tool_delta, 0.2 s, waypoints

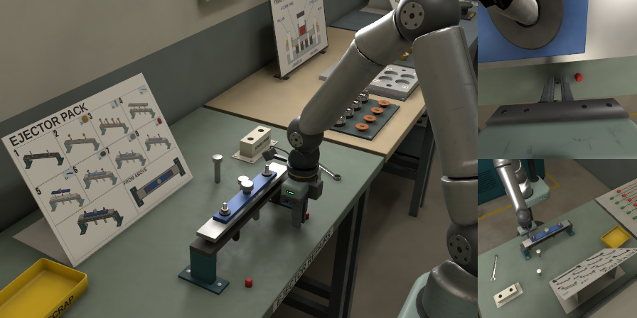R 147 771 1052, 0 100 0, 52 0 86, 12. Camera 795, 1 50 86, 100 -1 0

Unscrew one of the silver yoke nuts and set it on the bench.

R500500508500500500495
